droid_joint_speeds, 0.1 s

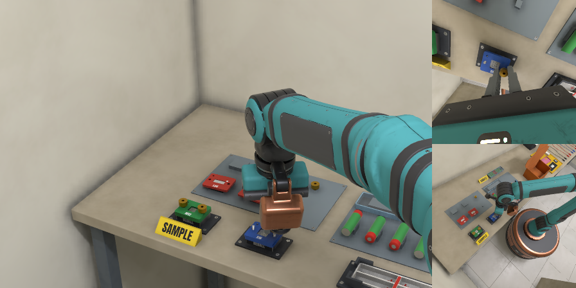R joints -4 -7 116 0 71 -165, 565 32 53, 0 0 -100, -20 -98 0, 17. Camera -350 348 806, 83 -20 -51, -25 -97 -4

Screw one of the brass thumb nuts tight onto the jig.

[0.01, 0.00, 0.03, 0.00, -0.03, -0.01, 0.92]
